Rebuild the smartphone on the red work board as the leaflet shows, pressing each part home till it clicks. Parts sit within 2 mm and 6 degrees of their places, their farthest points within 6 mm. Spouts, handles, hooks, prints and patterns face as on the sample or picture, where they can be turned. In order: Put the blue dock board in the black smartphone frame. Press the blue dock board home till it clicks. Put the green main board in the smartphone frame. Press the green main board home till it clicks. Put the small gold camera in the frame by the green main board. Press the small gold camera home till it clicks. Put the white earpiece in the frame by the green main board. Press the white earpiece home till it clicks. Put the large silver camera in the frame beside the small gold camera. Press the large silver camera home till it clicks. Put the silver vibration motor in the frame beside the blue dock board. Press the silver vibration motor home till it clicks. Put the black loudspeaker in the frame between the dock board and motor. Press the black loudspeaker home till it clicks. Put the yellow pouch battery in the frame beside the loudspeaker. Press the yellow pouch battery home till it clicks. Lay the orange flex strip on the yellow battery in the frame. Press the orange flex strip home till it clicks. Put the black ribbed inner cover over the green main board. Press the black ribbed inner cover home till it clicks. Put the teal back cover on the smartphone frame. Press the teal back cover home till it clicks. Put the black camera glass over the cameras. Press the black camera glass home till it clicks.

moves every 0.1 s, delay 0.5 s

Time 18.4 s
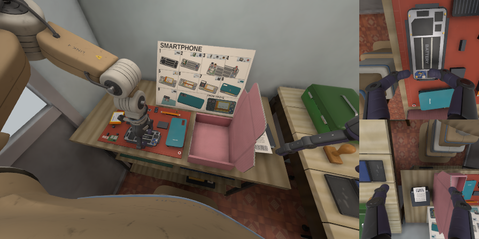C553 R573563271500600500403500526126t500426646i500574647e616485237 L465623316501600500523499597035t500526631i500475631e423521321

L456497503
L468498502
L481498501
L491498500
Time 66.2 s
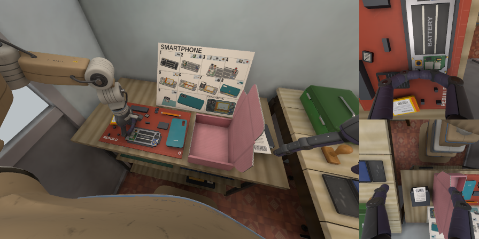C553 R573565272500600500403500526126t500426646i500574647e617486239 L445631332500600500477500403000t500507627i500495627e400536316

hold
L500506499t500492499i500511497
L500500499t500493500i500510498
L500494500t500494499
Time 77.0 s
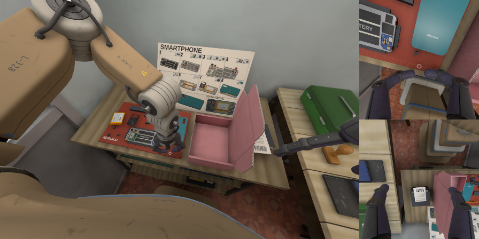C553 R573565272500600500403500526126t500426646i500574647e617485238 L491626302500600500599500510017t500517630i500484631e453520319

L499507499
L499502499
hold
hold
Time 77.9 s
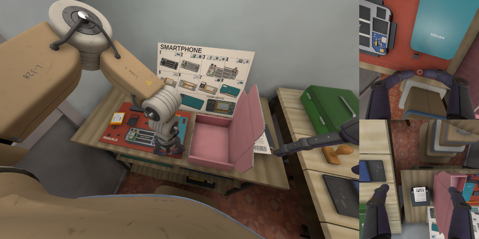C553 R573565272500600500403500526126t500426646i500574647e617485238 L490632302500600500599500511017t500517630i500484630e454526320

Lt500500499i500503499
Lt500499498i500505497
hold
L499497499t500497499i500505498
L499493499
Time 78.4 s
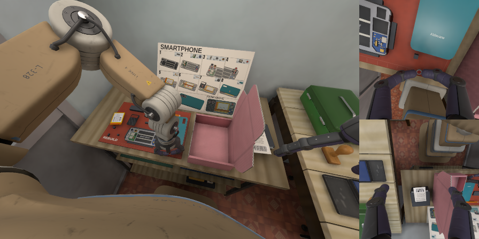C553 R573565272500600500403500526126t500426646i500574647e617485238 L490632302500600500599500511008t500512630i500488631e454526320

L499489500
L499486500t500495498i500506497
L496487502500498501500t500495497i500507496
L492489509500494501500e492490500
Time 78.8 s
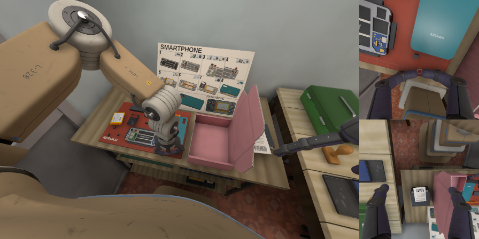C553 R573565272500600500403500526126t500426646i500574647e617485238 L490632302500600500599500511007t500513629i500490630e454526320

L486493519500489500500t500494497i500509496e481492503
L479496530500484499500
L475499535500480500500
L473499537500479500500
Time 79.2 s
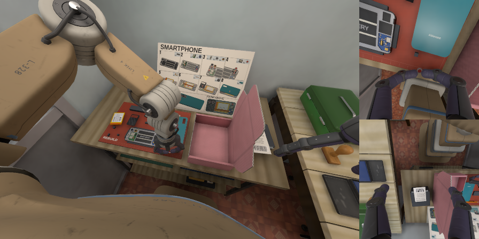C553 R573565272500600500403500526126t500426646i500574647e617485238 L490628303500600500599500511006t500512630i500490631e453523319

L477499531501482500500
L483499522501486500500
L489499513500491500500
L495499505
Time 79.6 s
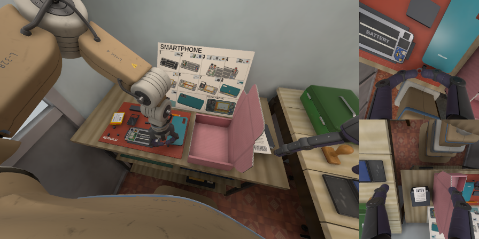C553 R573565272500600500403500526126t500426646i500574647e616485238 L484625313500600500596500529006t500512630i500490631e445519321

hold
hold
hold
hold
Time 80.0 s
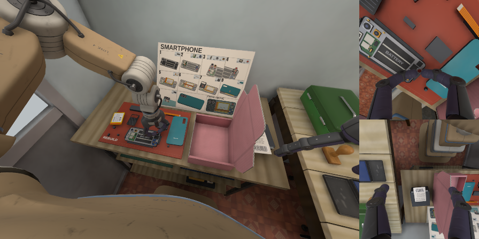C553 R573565271500600500403500526126t500426646i500574647e617485238 L476625325500600500585500552006t500512630i500490631e434520322

hold
L500498499
hold
L500499499
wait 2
L501504498
L502509498
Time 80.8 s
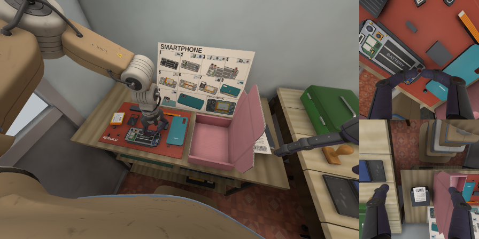C553 R573565271500600500403500526126t500426646i500574647e617485238 L475625326500600500585500553006t500512630i500490631e433520322

L501510499
L500508499501500500500
L500505499
L500501499
Lt500496498i500508495
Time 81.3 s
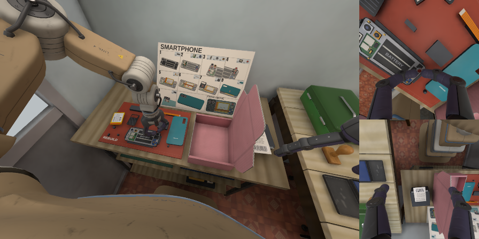C553 R573565271500600500403500526126t500426646i500574647e617485238 L476627325500600500585500553006t500512630i500490631e434521322

Lt500495497i500509494
Lt500496498i500507496
Lt500499499i500502499
Lt500501500i500499500
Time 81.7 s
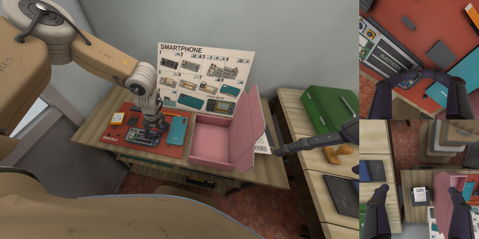C553 R573565271500600500403500526126t500426646i500574647e617485238 L476630325500600500585500553006t500512630i500489631e435524322

Lt500504500i500497500
Lt500505500i500495500
hold
Lt500501500
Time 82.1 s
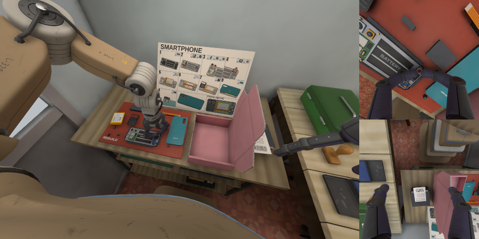C553 R573565271500600500403500526126t500426646i500574647e617485238 L476630325500600500585500553006t500512630i500490631e435524322

hold
L499498499t500499500
L499497499
L499495499
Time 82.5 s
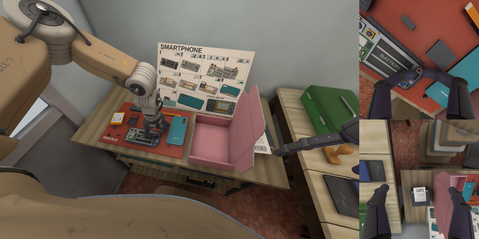C553 R573565271500600500403500526126t500426646i500574647e617485238 L476630325500600500585500553013t500516630i500486631e435524322

Li500500499
hold
hold
Lt500495500i500505500
hold
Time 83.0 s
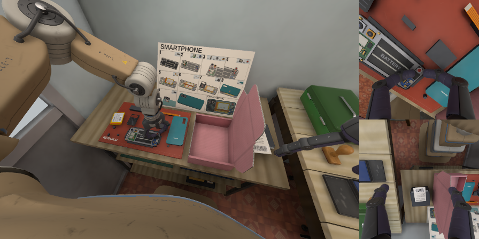C553 R573565271500600500403500526126t500426646i500574647e617485238 L476630325500600501585500553015t500516630i500485631e435524322

Li500505500
Lt500496500i500505500
Li500505500
Lt500496500i500505500
Lt500496500i500504500
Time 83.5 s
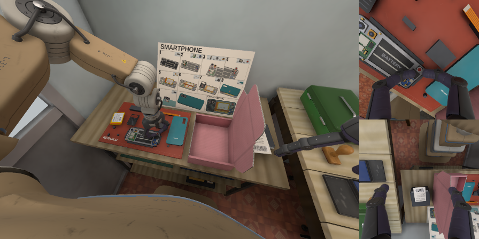C553 R573565271500600500403500526126t500426646i500574647e617485238 L476629325500600501585500553010t500513630i500487631e435523322

Lt500500499i500502499
L499499500t500498498i500504497
L498499501i500505497
L498500501i500504498
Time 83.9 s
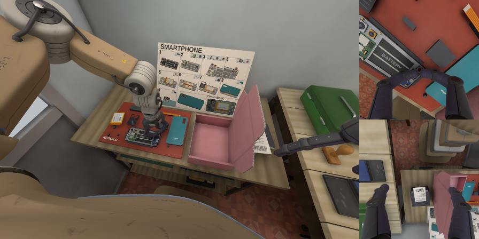C553 R573565271500600500403500526126t500426646i500574647e617485238 L476629325500600500585500553000t500509630i500492631e435523322

L499502500
L500505499
L500507499
L500509499t500495498i500508496
L499512499t500492496i500514493e499514502
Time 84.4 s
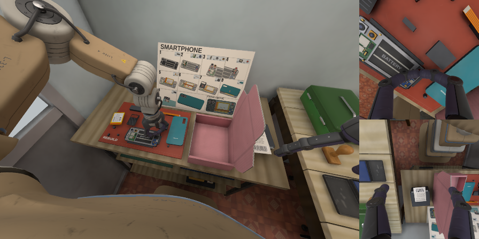C553 R573565271500600500403500526126t500426646i500574647e617485238 L475629326500600500585500553000t500507630i500494630e434523322

L499512499t500492496i500515493e498517502
Le501512501
hold
hold
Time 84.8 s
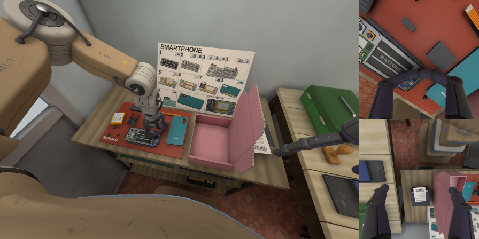C553 R573565272500600500403500526126t500426646i500574647e617485238 L476631326500600501585500553000t500507628i500494629e435525323

Li500514495
L498508498t500494499i500512496
L498502498t500502502i500502501
L498495498t500511503i500490503
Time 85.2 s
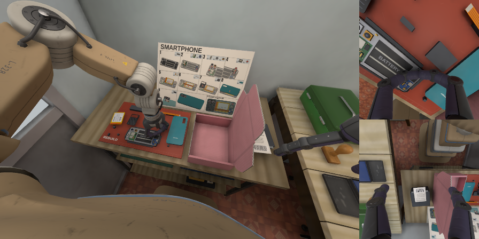C553 R573565272500600500403500526126t500426646i500574647e617485239 L476631327500600501585500553000t500506626i500494626e434526323

L498488499t500514504i500486504
L497484502500498500500
L494486506500496500500t500505501
L490491514500493500500
L484496524500488500500
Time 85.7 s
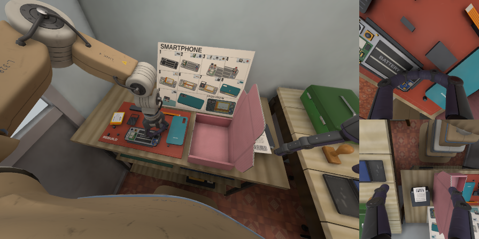C553 R573564272500600500403500526126t500426646i500574647e616485238 L476630326500600500585500553000t500507627i500495627e434526323

L479498532500485500500i500499500
L477498535500483500500
L478498533500483500500
L478498533501484500500
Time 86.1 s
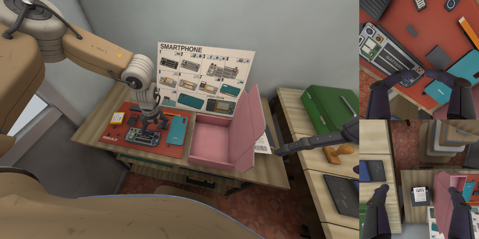C553 R573564271500600500403500526126t500426646i500574647e617485237 L474625328500600500583500556022t500520630i500482631e431523322

L481498528501487500500e494511501
L487498519500491500500e499509501
L492498510500494500500
L497498503
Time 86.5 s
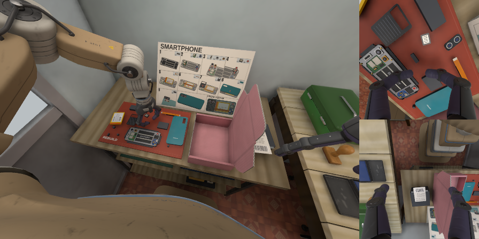C553 R573564271500600500403500526126t500426646i500574647e617485237 L466625342500600500568500574023t500520630i500481631e426523322

hold
hold
L501504500501499500500
L501509500
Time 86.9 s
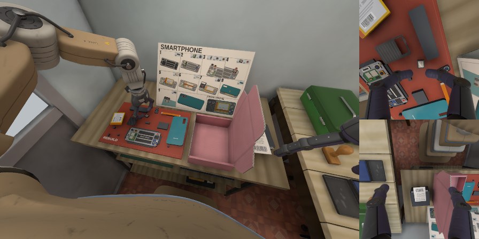C553 R573565271500600500403500526126t500426646i500574647e617485237 L459625352500600499554501584023t500520630i500481631e423527322

L500512499
L500512499
L500509499
L499506499
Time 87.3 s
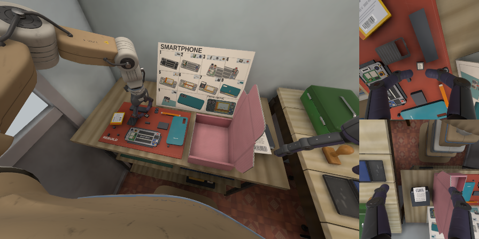C553 R573565271500600500403500526126t500426646i500574647e617485237 L459625353500600500553500585023t500520630i500481631e423526322

L499502499
hold
hold
Lt500495500i500505500
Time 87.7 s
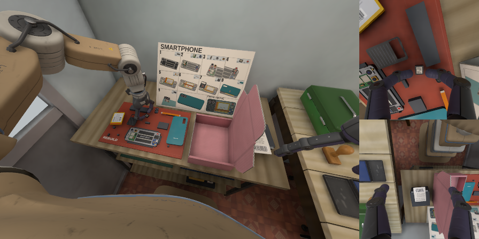C553 R573565271500600500403500526126t500426646i500574647e617485237 L459630353500600500552500585023t500520630i500481631e424530322

L500499499
Lt500495500i500505500
Lt500497500i500505500
Lt500502499i500502499
Lt500500498i500504497
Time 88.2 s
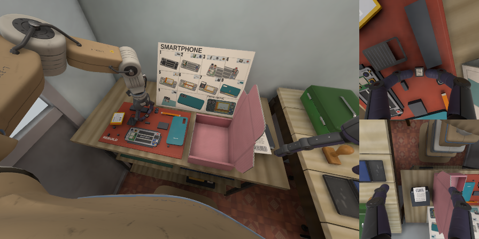C553 R573565271500600500403500526126t500426646i500574647e617485237 L459632353500600500552500585023t500520630i500481631e425531322

Lt500499498i500505497
Lt500497499i500505498
L499496499i500504499
L499493499
L500489499t500496498i500505498
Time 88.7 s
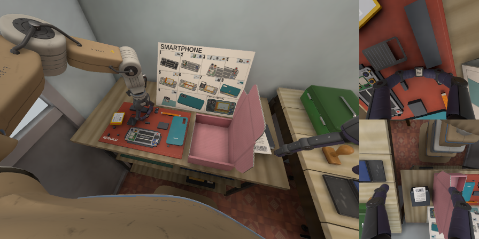C553 R573565271500600500403500526126t500426646i500574647e617485237 L459632354500600500552500585014t500516630i500486631e425531323

L500486498t500495498i500506498
L502486495500499500500i500507497
L504490490500497500500t500494497
L509493480500494500500i500508496
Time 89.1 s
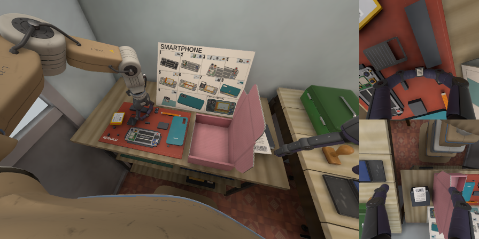C553 R573565271500600500403500526126t500426646i500574647e617485237 L459631354500600500552500585013t500516630i500487630e424531322

L515497469499492500500
L518499462499490500500
L520499458500488500500
L520499459500488500500
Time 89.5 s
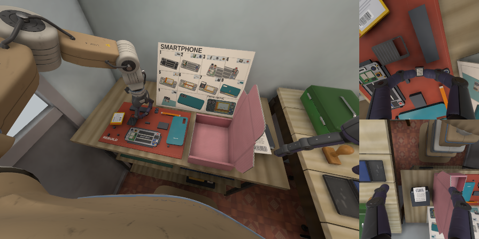C553 R573565271500600500403500526126t500426646i500574647e617485237 L459626352500600501551499586012t500516630i500487631e423528322

L520499459499489500500
L516499465499491500500
L512499476499493500500
L507499485500496500500
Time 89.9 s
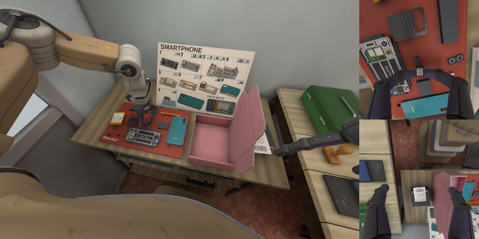C553 R573565271500600500403500526126t500426646i500574647e617485237 L466626339500600500540500592012t500516630i500487631e422528322

hold
hold
hold
hold
